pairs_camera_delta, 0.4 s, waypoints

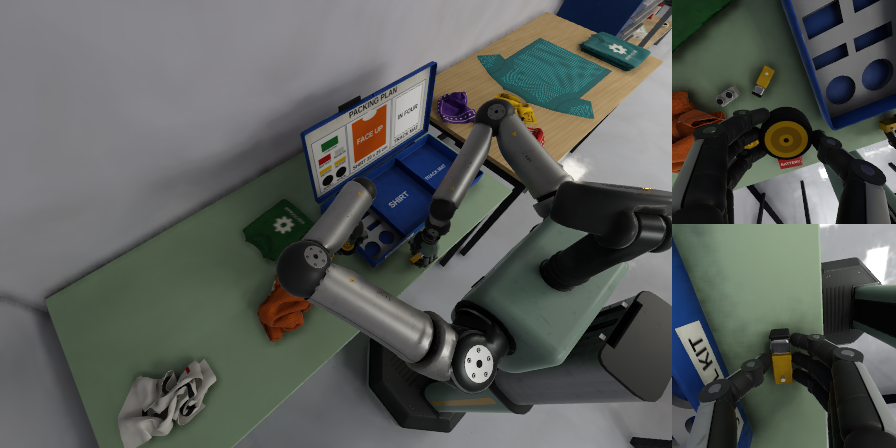R 311 122 1138, -2 52 85, 59 69 -41, 19, tips 0 -22 145, 23 15 147, 0 15 147, -23 16 147. L 35 68 1009, -3 51 86, 98 -16 13, 54, tips 0 39 145, 23 -25 147, 0 -33 146, -23 -25 147. Base. Camera 1053, 3 -52 -85

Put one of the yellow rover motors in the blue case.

R: position x=+0 y=-4 z=-6 grip=-16 thumb thumb_x=+0 thumb_y=+12 thumb_z=-4 index index_x=+0 index_y=-5 index_z=-2 middle middle_x=+0 middle_y=-4 middle_z=-2 ring ring_x=+0 ring_y=-5 ring_z=-2 | L: position x=+0 y=+0 z=+0 grip=-15 thumb thumb_x=+0 thumb_y=-13 thumb_z=-2 index index_x=+0 index_y=+7 index_z=-1 middle middle_x=+0 middle_y=+7 middle_z=-1 ring ring_x=+0 ring_y=+9 ring_z=-2 | base forward=+0 left=+0 turn_left=+0.0
